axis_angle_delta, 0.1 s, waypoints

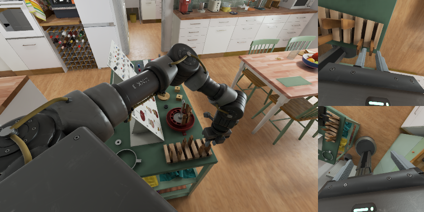R 321 -216 494, 0 0 -100, 0 -100 0, 110. L 536 57 111, 0 0 -100, 75 -66 0, 28. Base. Head 38 46. Camera 113 50 736, 54 43 -72, 62 -78 0

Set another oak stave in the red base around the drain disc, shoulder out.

right position: -0.1 0.1 0.0
left position: 0.0 -0.1 0.0; gripper: 0.0
base: 0.0 0.0 0.0
